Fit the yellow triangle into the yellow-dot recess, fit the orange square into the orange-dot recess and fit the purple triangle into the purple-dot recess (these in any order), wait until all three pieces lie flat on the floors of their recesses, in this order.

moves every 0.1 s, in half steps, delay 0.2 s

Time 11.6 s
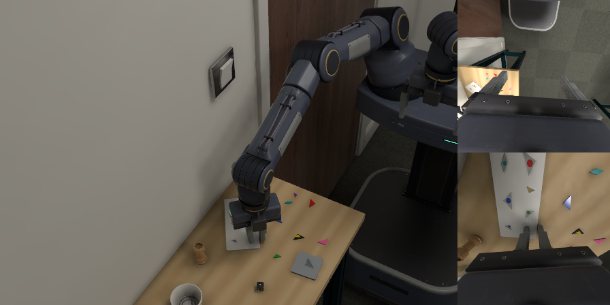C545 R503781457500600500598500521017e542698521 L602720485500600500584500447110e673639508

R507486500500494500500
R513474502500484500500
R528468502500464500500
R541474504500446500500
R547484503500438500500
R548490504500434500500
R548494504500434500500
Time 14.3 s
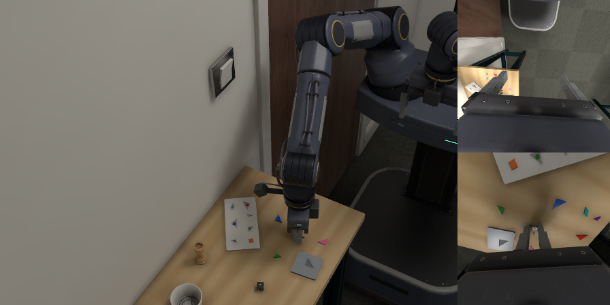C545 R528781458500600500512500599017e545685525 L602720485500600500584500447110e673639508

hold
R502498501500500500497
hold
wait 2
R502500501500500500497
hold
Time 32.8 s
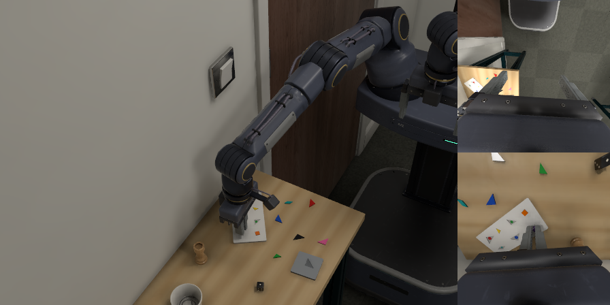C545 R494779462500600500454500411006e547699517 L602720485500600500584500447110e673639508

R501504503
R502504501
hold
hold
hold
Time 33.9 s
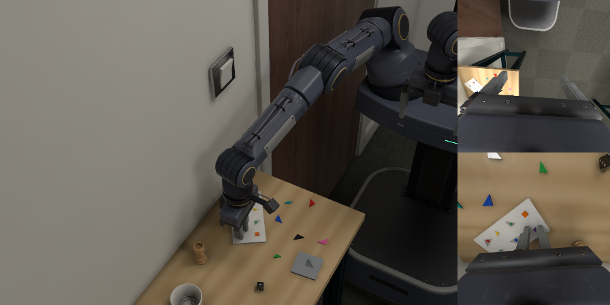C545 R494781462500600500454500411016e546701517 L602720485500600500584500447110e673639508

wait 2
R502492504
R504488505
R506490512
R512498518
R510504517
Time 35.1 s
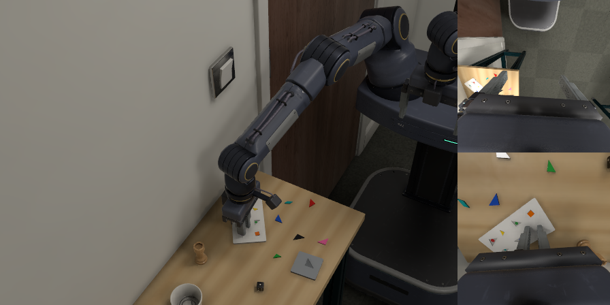C545 R496781464500600500454500411014e548696517 L602720485500600500584500447110e673639508

R502486501500500500520
R503468502
R507436505
R513414509
R520408514
R523414516e526444511
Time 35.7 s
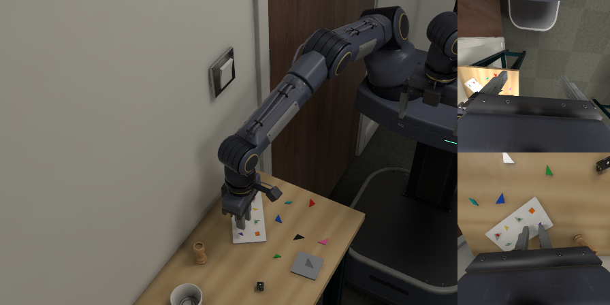C545 R496775465500600500454500411020e548692518 L601720485500600500584500447110e673639508

R520438514
R514462507
R507482505
R503492502
hold
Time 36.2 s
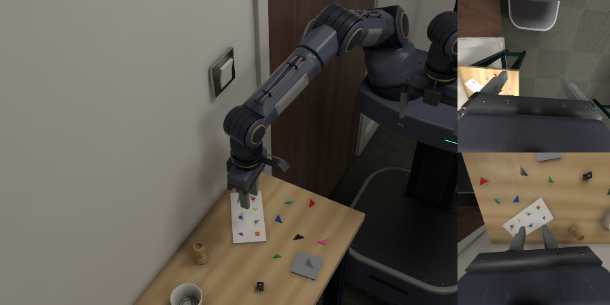C545 R500756467500600500454500411034e554679522 L602720485500600500584500447110e673639508

hold
hold
hold
hold
hold
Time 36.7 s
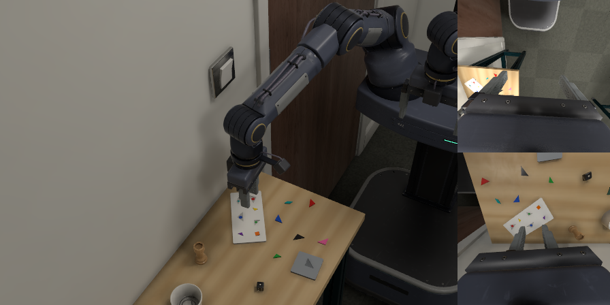C545 R500756467500600500454500411034e554678522 L602720485500600500584500447110e673639508

hold
hold
hold
hold
hold
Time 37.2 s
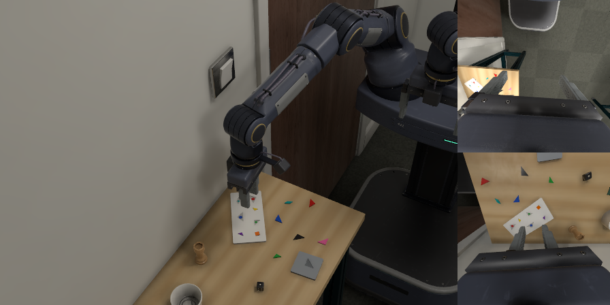C545 R500756467500600500454500411034e554678522 L602720485500600500584500447110e673639508

hold
hold
hold
hold
hold
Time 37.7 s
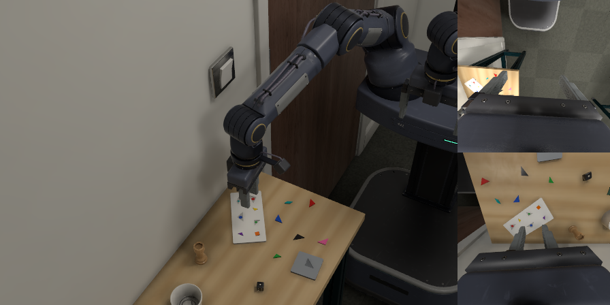C545 R500756467500600500454500411034e554678522 L602720485500600500584500447110e673639508

hold
hold
hold
hold
hold
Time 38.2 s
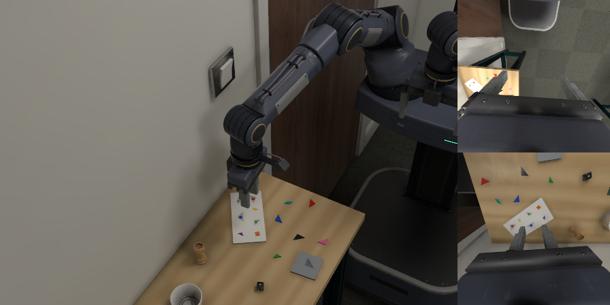C545 R500756467500600500454500411034e554678522 L602720485500600500584500447110e673639508

hold
hold
hold
hold
hold
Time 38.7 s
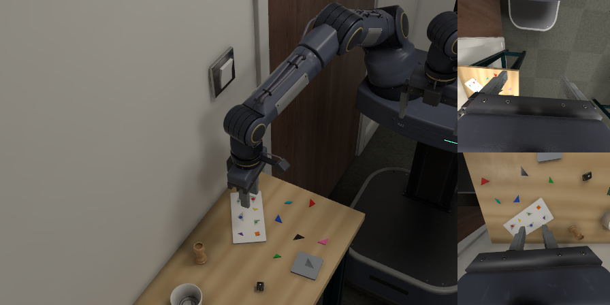C545 R500756467500600500454500411034e554678522 L602720485500600500584500447110e673639508

done
